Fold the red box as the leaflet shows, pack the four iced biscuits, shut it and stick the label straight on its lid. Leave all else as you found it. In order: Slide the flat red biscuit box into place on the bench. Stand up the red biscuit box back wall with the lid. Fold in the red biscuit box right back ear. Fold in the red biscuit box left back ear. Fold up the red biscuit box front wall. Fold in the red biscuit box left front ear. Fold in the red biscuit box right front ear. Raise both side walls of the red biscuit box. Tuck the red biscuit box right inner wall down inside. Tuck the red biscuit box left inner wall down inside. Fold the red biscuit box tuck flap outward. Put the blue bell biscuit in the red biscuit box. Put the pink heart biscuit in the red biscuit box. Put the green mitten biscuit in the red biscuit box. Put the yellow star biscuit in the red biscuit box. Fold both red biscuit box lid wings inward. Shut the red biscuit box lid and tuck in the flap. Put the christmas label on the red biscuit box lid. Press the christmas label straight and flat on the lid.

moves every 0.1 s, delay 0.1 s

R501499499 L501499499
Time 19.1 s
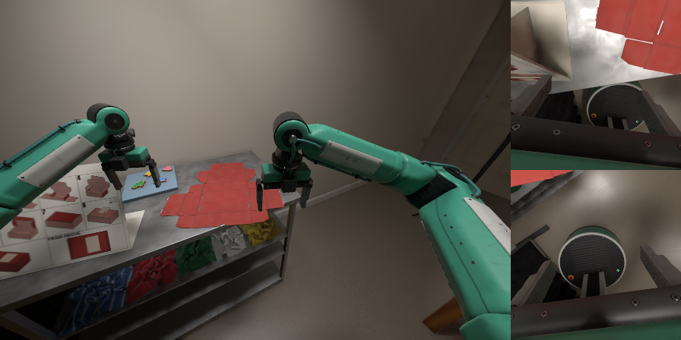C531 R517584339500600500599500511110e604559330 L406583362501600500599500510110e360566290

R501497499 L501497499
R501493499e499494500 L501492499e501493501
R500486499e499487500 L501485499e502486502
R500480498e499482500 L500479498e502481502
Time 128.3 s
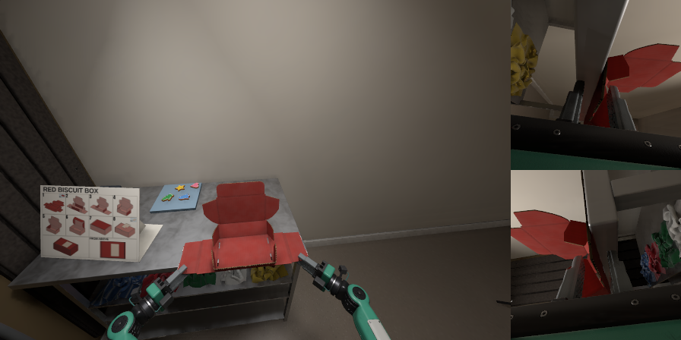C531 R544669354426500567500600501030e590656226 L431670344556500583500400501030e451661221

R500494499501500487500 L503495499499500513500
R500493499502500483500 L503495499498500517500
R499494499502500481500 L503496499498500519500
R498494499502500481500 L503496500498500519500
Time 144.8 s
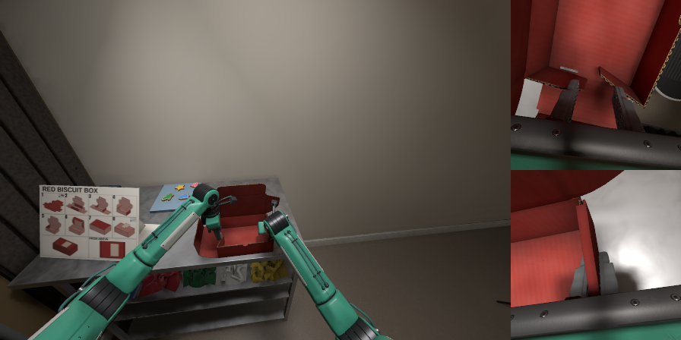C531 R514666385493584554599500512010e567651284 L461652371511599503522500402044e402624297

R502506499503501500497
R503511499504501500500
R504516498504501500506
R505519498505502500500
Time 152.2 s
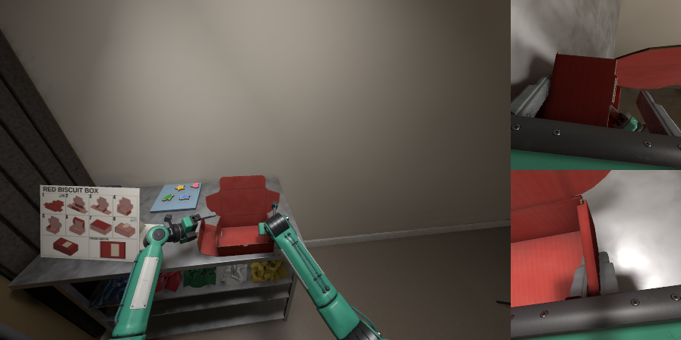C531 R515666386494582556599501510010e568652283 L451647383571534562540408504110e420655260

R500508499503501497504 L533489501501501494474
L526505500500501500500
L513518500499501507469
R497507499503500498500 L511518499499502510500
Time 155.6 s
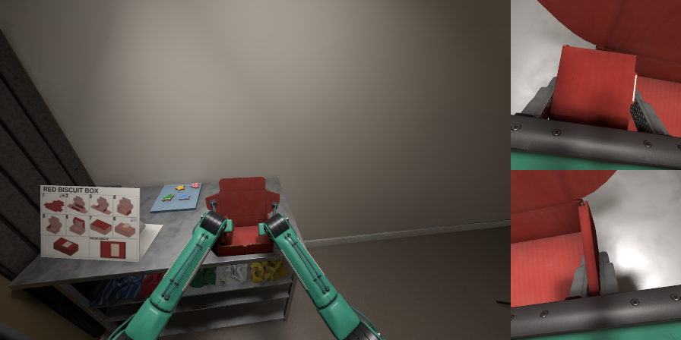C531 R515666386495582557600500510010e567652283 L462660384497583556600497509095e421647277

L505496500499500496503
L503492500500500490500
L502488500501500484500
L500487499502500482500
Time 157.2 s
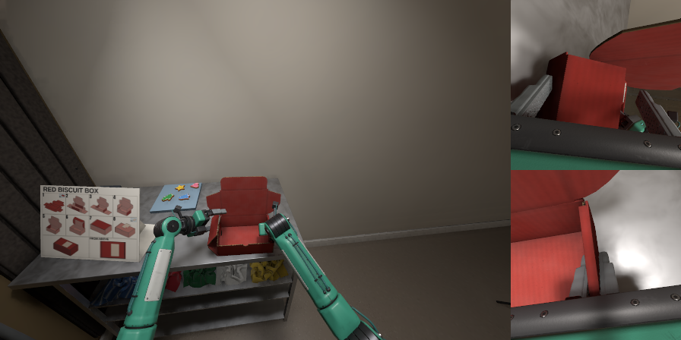C531 R515666385494582557599501510010e568652283 L458643384566544561552415505108e423653264

L512495501502500483514
L510497501501500489500
L505499500501500496496
hold
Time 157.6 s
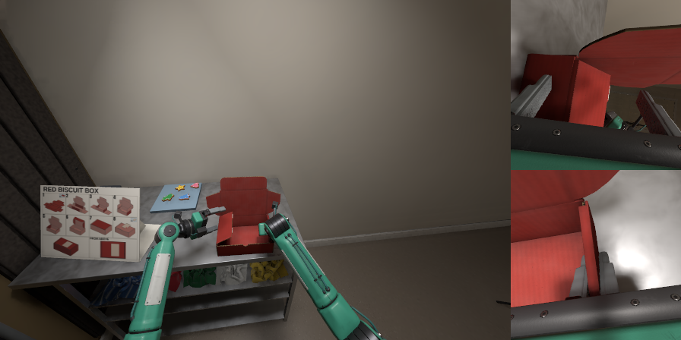C531 R515666386494582557599500510010e568652283 L461642384573529561535406503110e428655262

hold
hold
hold
L502504500499501503486
L503509501499502506475
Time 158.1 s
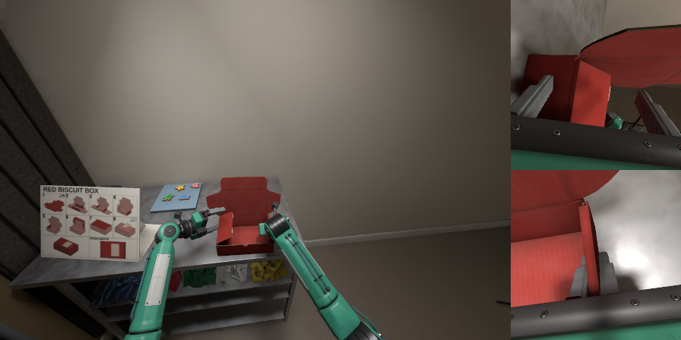C531 R515666386494582557599501510010e568652283 L461642384573529562535406503097e428655262

L504511501499502508500
L505510501499501509492
L505509501499501510500
L506508500499501511493
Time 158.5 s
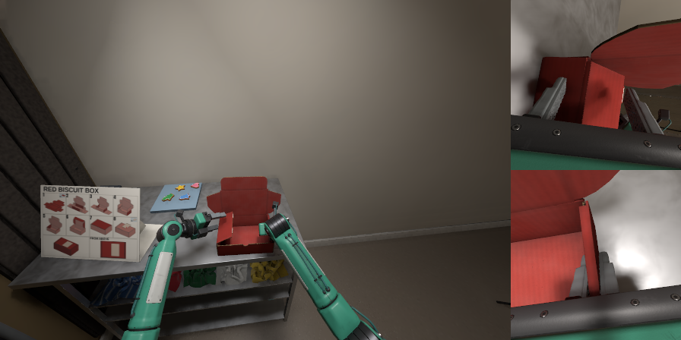C531 R516666386495582557600500509010e568652283 L462647384569540560547412504074e426654263

L505508500499500511500
L506508500499500511494
L505507500499501511500
L505506500499501511494
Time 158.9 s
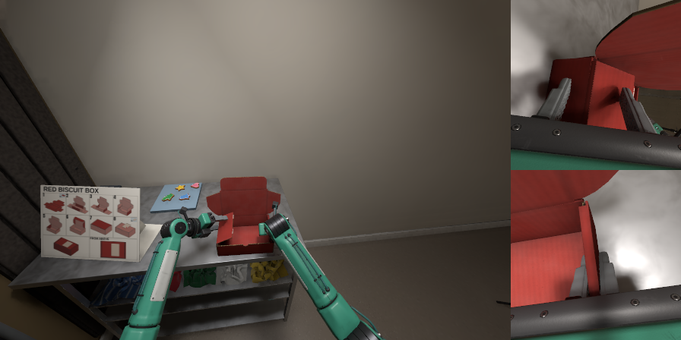C531 R515666386495582557600499509010e568652283 L462650385561552559562422505063e424653265

L504506500499500511500
L504506500499501511493
L503507500499501511500
L504508500499500512490
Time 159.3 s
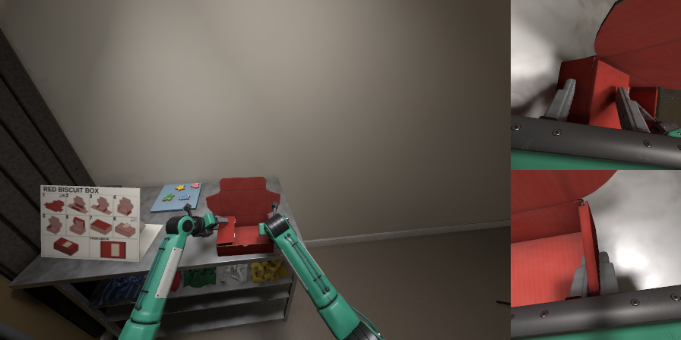C531 R515666386495582557600499509010e568652283 L462652385551563558575434505052e422652267

L503509500499500512490
L504508499499501511495
L503509499498501511500
L503510500498500511492
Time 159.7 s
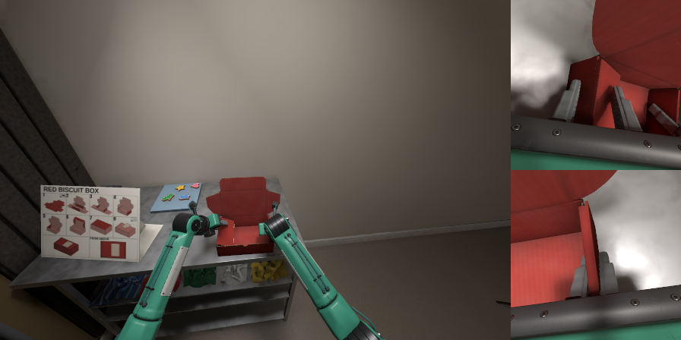C531 R515666386495582557600499509010e568652284 L462654385538572558586449506039e420651269

L501509500498500512500
L502509500499501512494
L501509500499501511500
L500509500498500511490
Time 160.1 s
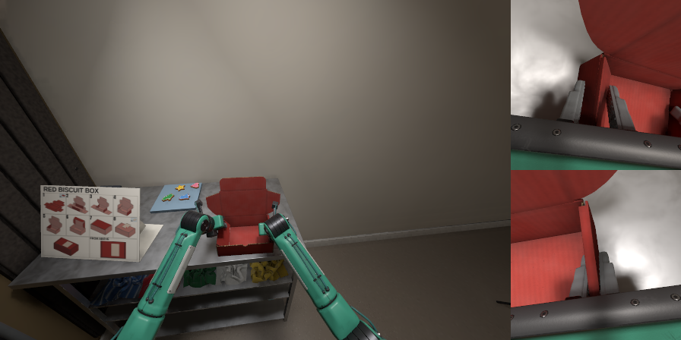C531 R515666386495582557600499509010e568652284 L461657385524578557594466506029e420650272

L499508499498500512493
L499509499499500512490
L496509499499500512491
L495509499498500512490
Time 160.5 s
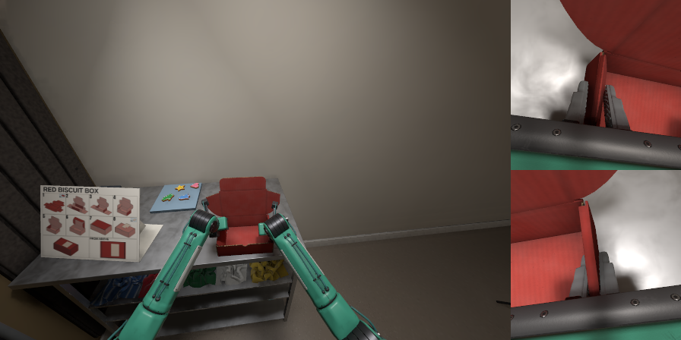C531 R515666386495582557600499509010e567652284 L460659385510582556598483507019e419648275

L495509499500500512491
L495509499501499511500
L496508500501499507500
hold
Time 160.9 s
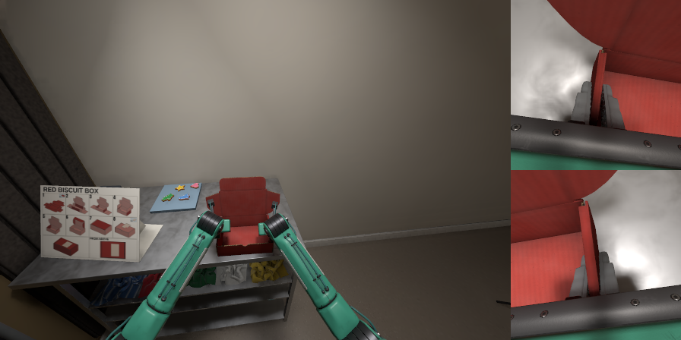C531 R515666386495582557600499509010e567652284 L459660384498582557600497507012e419647276

L496505500499500501495
hold
hold
hold
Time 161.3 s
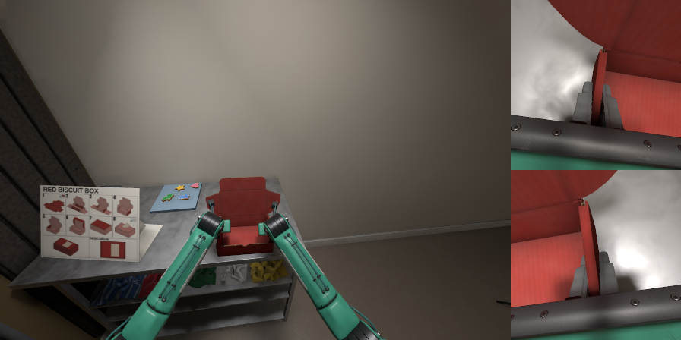C531 R515666386495582557600499509010e567652284 L459660384497582558600498507010e419647276

hold
L497509500
L497515500
L497519499
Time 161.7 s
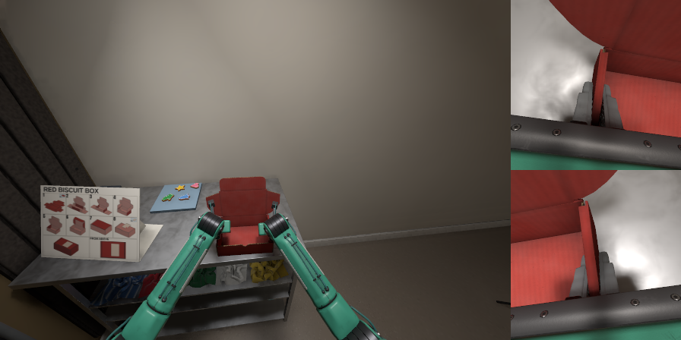C531 R515666386495582557600499509010e567652284 L459661385497581558600499507010e419648276

L497522499
L498521499499500501503
L498521500499500501497
L498520500499501501497
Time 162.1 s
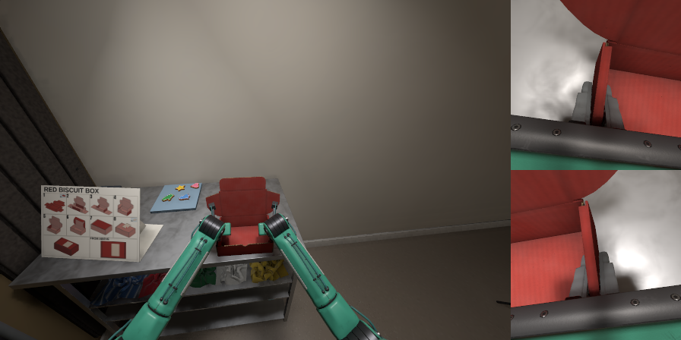C531 R515666386495582557600499509010e567652284 L459665385496582558600499508012e419648275

hold
hold
L497518500500500501497
hold
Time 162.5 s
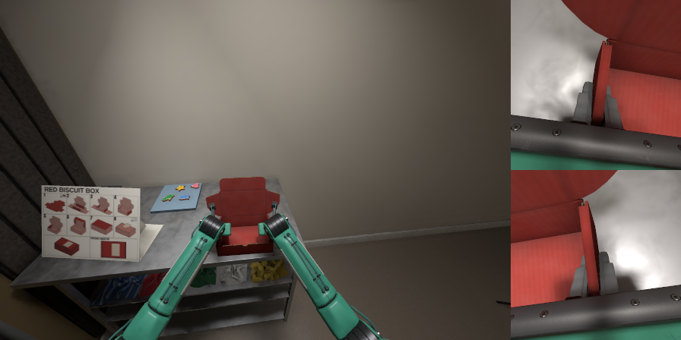C531 R515666387495582557600499509010e567652285 L459665385497582557600499507009e419648276

L498517500
hold
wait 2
R500500501500500500500
hold
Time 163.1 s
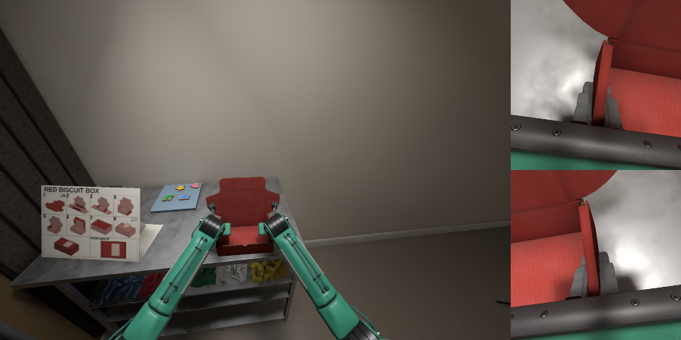C531 R515666387495582557600499509010e567652285 L459665385496582556600499508009e420648276

hold
hold
hold
R500500500500500500500
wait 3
R499500501500500500519
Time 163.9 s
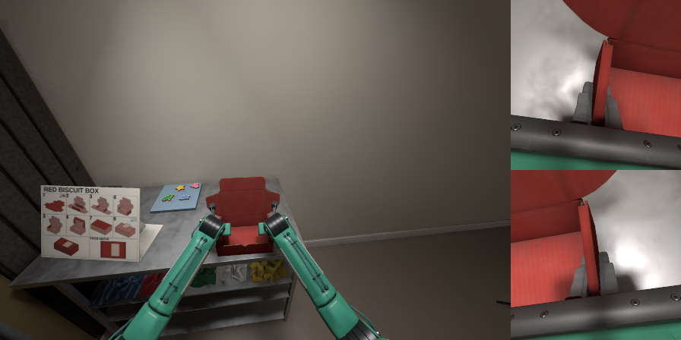C531 R515666386496583556600499509010e566652284 L459665385496583556600499508009e420648275

hold
hold
R500501500
R500499500501500500504 L498516501501501501495
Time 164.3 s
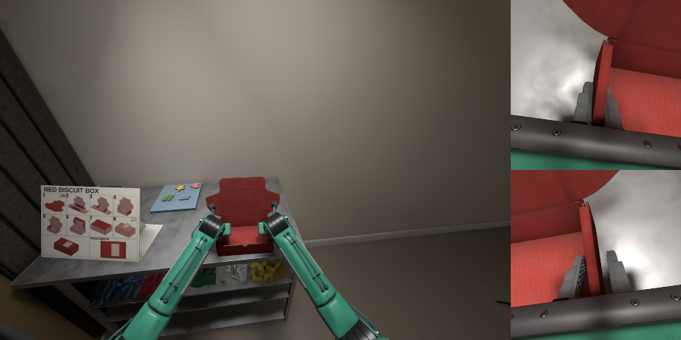C531 R515666386495583556600500509029e566652285 L459665385496583556600499508009e420648275

R502483498503500500500 L498513501
R504465496503501501507 L498509501
R506457494499503503500
R507459493494505505500
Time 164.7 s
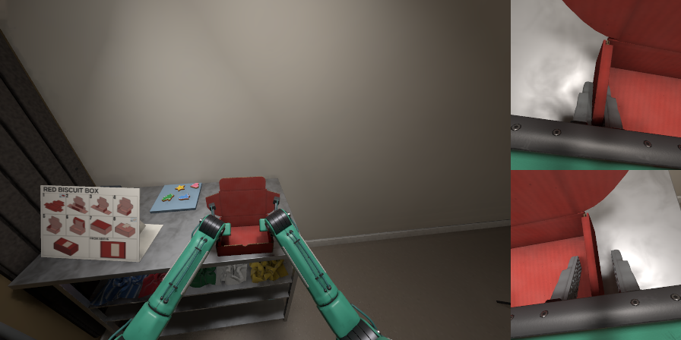C531 R516658385495581558600500508040e567651285 L459665384496583556600499508009e419648275

R509469495490506507500
R509480499488507510503
R510486502487507511500
R510489502486507511500
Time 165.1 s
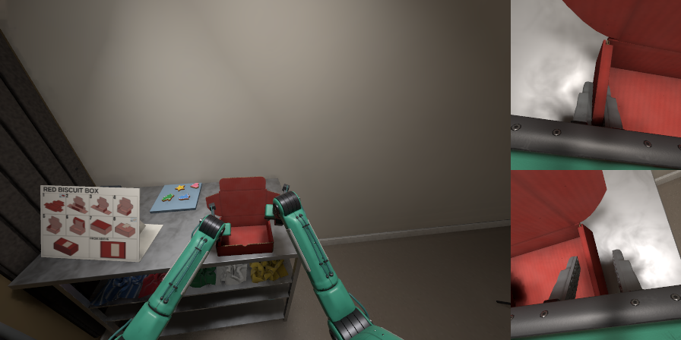C531 R520644383489588546599514497043e563648291 L459665384496583556600499507009e420648275

R509490502486507511500
R509489502487506511500
R509489502487506511500
R509490502487507511503
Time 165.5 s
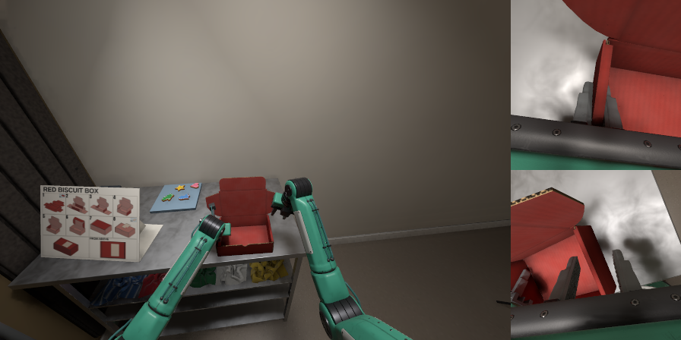C531 R525639384477593529594528483043e558644297 L459665384496583556600499507009e420648275

R508489502487507511500e506488516
R509488502487506511500e529486519
R510488502487506511500e538485518
R510489502487507512500e533485515
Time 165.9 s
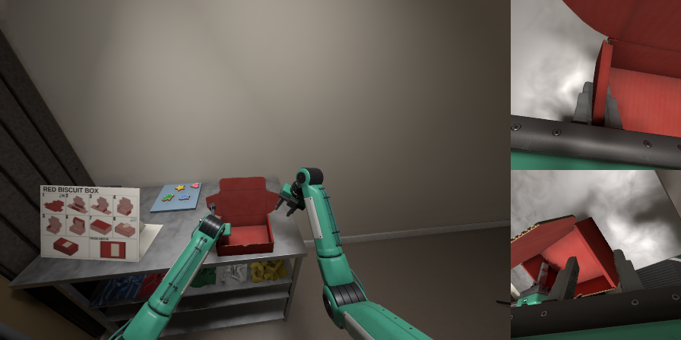C531 R529634385464592514586539467046e561639304 L459665384496583556600499507009e420648275

R508488503487507512500e525485512
R506488503487506512500e519486511
R505488503487506512505e515488510
R505489503487507511503e511489509
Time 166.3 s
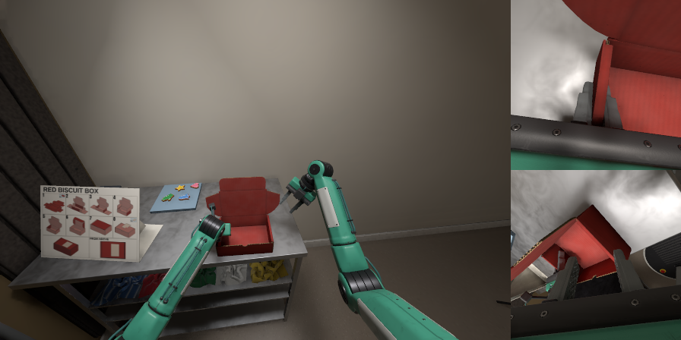C531 R532629386450587502576544452046e573633310 L459665384496583556600499507009e419648275

R503488503487507511500e510490508
R502488503487506512500e512489507
R500489504487506512500e514489506
R498489504487507511500e515489506
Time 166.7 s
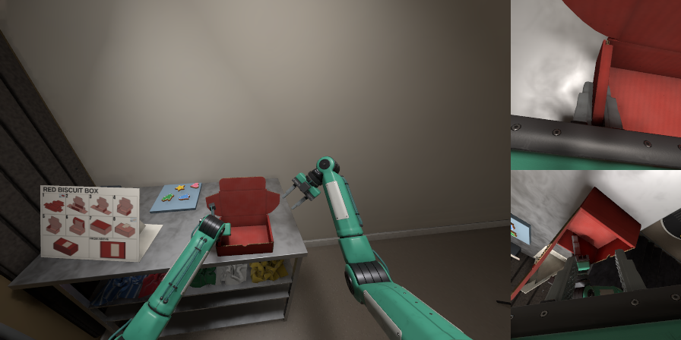C531 R533624387436576491562545436049e578628313 L459665384496583556600499507009e419648275

R498489505487507511505e515490505
R497489505487507512503e515491504
R495489505487506512500e513492503
R493489505487506511500e512491503
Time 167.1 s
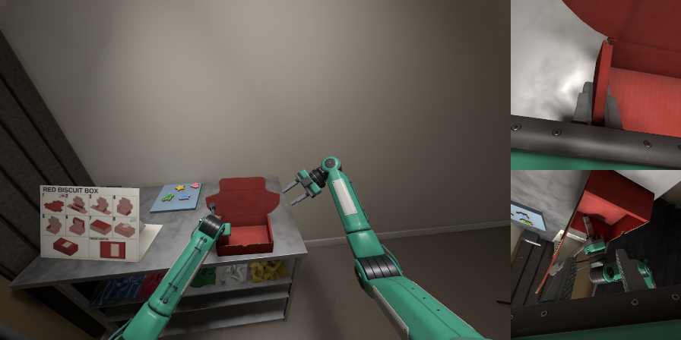C531 R532620390422561484547540421052e585624315 L459665384496583556600500507009e419648275

R492490506487507511500e511493502
R492490506487507512500e505497501
R491490506487507512500
R490490506487507511503
